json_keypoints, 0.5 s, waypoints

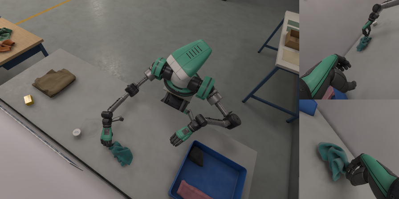R 778 -218 46, 23 15 -96, 82 51 27, 0, tips 15 44 122, 20 58 126, 5 54 123, -12 51 122, -27 54 110. L 548 175 162, 23 -13 -97, -84 48 -26, 47, tips 15 -16 124, 21 -77 126, 4 -78 125, -13 -79 122, -27 -81 109. Base. Camera 978 168 1161, -51 -25 -82, -50 86 5
{"right": {"points": [750.7, -235.5, 161.2, 769.7, -223.1, 42.9, 786.0, -212.8, 48.3], "thumb": [14.6, 43.8, 121.7], "index": [20.5, 58.0, 125.6], "middle": [4.7, 53.8, 123.4], "ring": [-12.4, 51.5, 121.7], "little": [-27.3, 54.0, 109.6]}, "left": {"points": [520.6, 190.2, 278.3, 519.9, 191.1, 153.8, 575.8, 159.3, 171.1], "thumb": [14.9, -15.9, 124.4], "index": [20.6, -77.3, 125.5], "middle": [4.1, -77.7, 125.4], "ring": [-12.6, -78.9, 121.7], "little": [-27.1, -80.6, 109.2]}, "base": [0.0, 0.0, 0.000]}

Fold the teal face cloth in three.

{"right": {"points": [744.5, -236.9, 174.0, 765.8, -223.5, 56.3, 782.2, -213.7, 62.1], "thumb": [16.4, 52.3, 117.9], "index": [19.9, 48.5, 122.1], "middle": [4.7, 53.3, 123.1], "ring": [-12.4, 52.3, 121.7], "little": [-27.3, 54.9, 109.6]}, "left": {"points": [520.8, 190.5, 278.0, 519.9, 190.9, 153.4, 576.5, 159.3, 171.0], "thumb": [15.0, -15.8, 124.4], "middle": [4.3, -78.4, 125.4], "ring": [-12.6, -78.6, 121.6], "little": [-27.2, -80.4, 109.2]}, "base": [0.0, -0.2, 0.000]}
